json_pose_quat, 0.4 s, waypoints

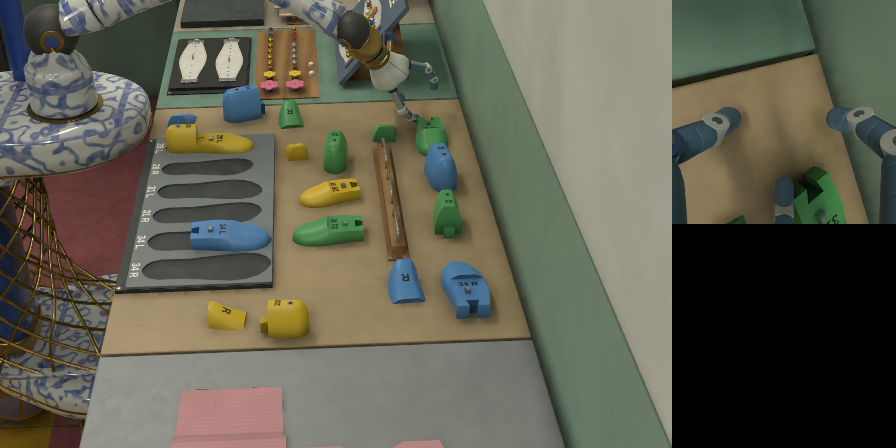R 814 55 41, 56 27 -78, 65 -73 22, 79, tips 0 -48 147, 41 24 147, -41 24 147. Base. Camera 597 -1958 1078, 1 83 -56, 100 -3 -2
{"arm": {"position": [0.814, 0.055, 0.041], "rotation": [0.015, -0.870, -0.367, -0.328], "gripper": 0.079, "thumb": [0.000, -0.048, 0.147], "index": [0.041, 0.024, 0.147], "middle": [-0.041, 0.024, 0.147]}, "base": [0.000, 0.000, 0.000]}

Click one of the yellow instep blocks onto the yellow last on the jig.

{"arm": {"position": [0.800, 0.035, 0.041], "gripper": 0.080}}
